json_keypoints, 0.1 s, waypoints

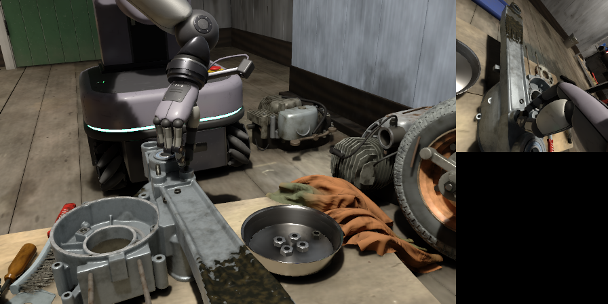R 537 -57 216, 0 0 -100, 74 -67 0, 4, tips 14 27 104, 13 49 105, 5 37 59, -8 34 52. Camera 1096 -178 465, -87 30 -39, 34 94 -4
{"arm": {"points": [536.6, -57.5, 336.0, 528.3, -49.4, 216.0, 545.8, -65.2, 216.1], "thumb": [13.6, 26.9, 104.3], "index": [13.4, 49.3, 104.9], "middle": [5.3, 36.9, 58.5], "ring": [-8.3, 33.8, 52.1]}}

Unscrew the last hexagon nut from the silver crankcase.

{"arm": {"points": [536.2, -57.6, 336.0, 525.9, -58.8, 216.1, 546.2, -56.1, 216.0], "thumb": [13.6, 33.4, 102.6], "index": [14.1, 45.1, 103.6], "middle": [5.3, 36.8, 56.2], "ring": [-8.2, 34.3, 49.8]}}
